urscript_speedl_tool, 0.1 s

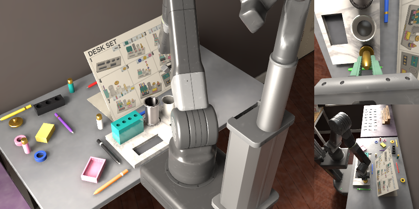R 88 1036 1231, 0 100 0, -62 0 78, 22. Base. Camera 1926, -1 67 74, 100 2 0

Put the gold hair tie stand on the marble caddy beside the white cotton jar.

speedl(in_tool([0.000, 0.000, 0.020, 0.00, 0.00, 0.00]), a=5)
rq_move(254)
set_base([0.000, 0.000, 0.00])
